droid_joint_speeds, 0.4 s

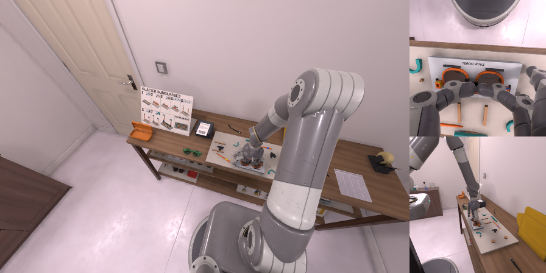R joints -3 36 4 123 -26 26 -73, 496 29 55, 0 -9 -100, -1 100 -9, 0, tips 0 -15 158, 30 95 176, 0 8 160, -30 94 176. Torso joints 858. Base. Camera 11 179 869, 58 18 -80, 30 -96 0

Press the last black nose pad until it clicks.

[-0.01, 0.03, -0.01, 0.00, 0.00, -0.03, 0.02, 1.00, 0.000, 0.000, 0.000, 0.000, 0.000, 0.000, 0.000, 0.000, 0.000, 0.000, 0.000, 0.000, 0.000, 0.000, 0.000, 0.000]
